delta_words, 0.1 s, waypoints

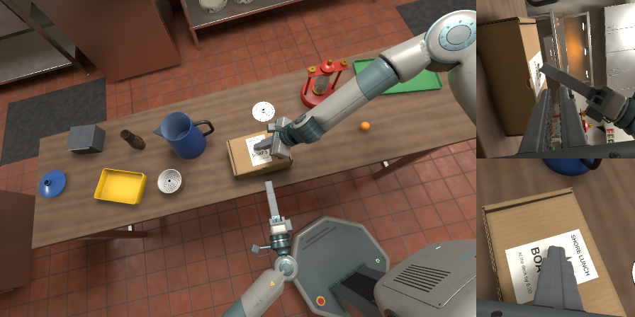R -13 809 319, -58 81 12, 20 -1 98, 0. L 21 779 162, -16 7 99, -2 -100 6, 10. Base. Camera 911, -10 94 32, 99 11 0

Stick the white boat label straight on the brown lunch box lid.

R right 1 down 8 near 5 tipaway 0 L left 1 away 1 tipaway 0 B500500500
